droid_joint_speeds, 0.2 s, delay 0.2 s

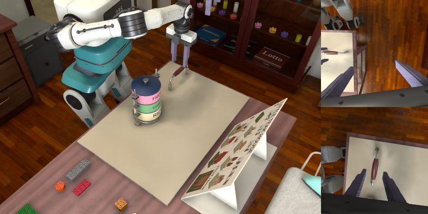R joints 112 -5 -108 84 -65 74 2, 393 90 139, 0 0 -100, 99 -17 0, 50. L joints 136 57 -116 93 -66 102 -147, 440 351 302, 0 0 -100, 0 100 0, 128. Torso joints 339. Camera 816 -935 1010, -31 61 -73, 89 45 0

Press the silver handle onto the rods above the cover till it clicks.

[0.00, 0.01, 0.00, 0.01, 0.00, 0.00, 0.00, 0.61, 0.00, 0.00, 0.00, 0.00, 0.00, 0.00, 0.00, 0.00, 0.000]
